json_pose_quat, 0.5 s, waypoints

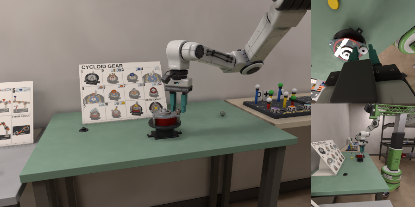R 561 266 117, 0 0 -100, -66 -76 0, 33. Base. Camera -262 557 389, 93 -23 -28, -24 -97 -1
{"arm": {"position": [0.561, 0.266, 0.117], "rotation": [0.002, 0.937, -0.350, -0.001], "gripper": 0.033}, "base": [0.000, 0.000, 0.000]}

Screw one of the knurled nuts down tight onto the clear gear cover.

{"arm": {"position": [0.561, 0.266, 0.118], "rotation": [0.001, 0.998, -0.067, -0.003]}}
